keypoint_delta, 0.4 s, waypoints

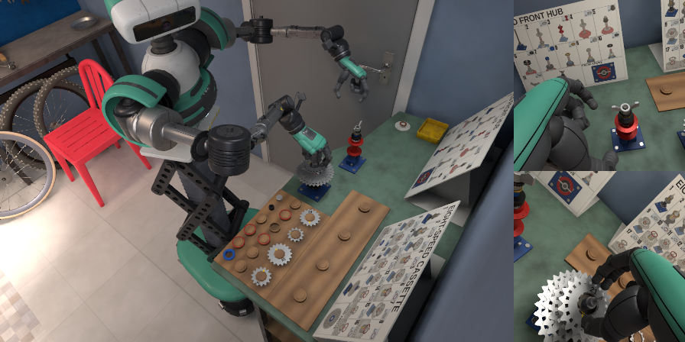R 107 838 792, 2 100 -1, 86 -2 -52, 42, tips 15 17 124, 24 75 125, 6 75 125, -10 40 66, -21 39 59. L 242 744 977, -19 90 -38, -89 1 46, 40, tips 15 -9 117, 15 -85 118, 6 -43 75, -9 -40 66, -21 -39 60. Base. Camera 995, -8 74 67, 99 10 0

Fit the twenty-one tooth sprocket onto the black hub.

R502509499501500499493501504t500501500i500500500r500501500l500500501 L500500500504500498496500502t500499500i500500500m500500500r500500499l500500500
